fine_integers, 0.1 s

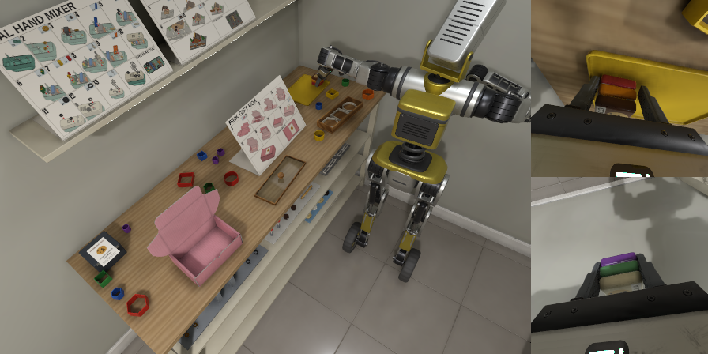R 379 -100 142, 41 0 -91, 0 100 0, 56. L 393 673 24, 3 41 -91, -100 6 0, 66. Base. Camera -1156 -149 1133, 50 44 -74, 57 -81 -10
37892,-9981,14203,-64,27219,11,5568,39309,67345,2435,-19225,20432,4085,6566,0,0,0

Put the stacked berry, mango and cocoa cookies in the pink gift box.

37886,-9978,14233,-65,27211,12,4776,39306,67348,2426,-19245,20424,3964,5966,-12,0,0
